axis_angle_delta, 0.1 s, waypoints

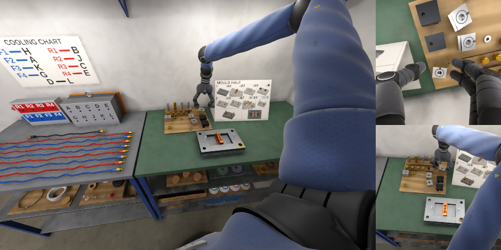R 811 -515 108, 0 2 -100, 59 81 2, 54, tips 0 -39 176, 15 37 178, -15 37 178. Base. Head -27 40. Camera 132 -46 609, 68 -34 -65, -45 -89 0

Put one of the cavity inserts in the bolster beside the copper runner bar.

position: 3.6 -1.8 -1.5; rotation: -0.15 -0.69 0.71 1.1; gripper: 5.4; thumb: 0.0 0.0 0.0; index: 0.0 0.0 0.0; middle: 0.0 0.0 0.0
base: 0.1 -0.1 0.0
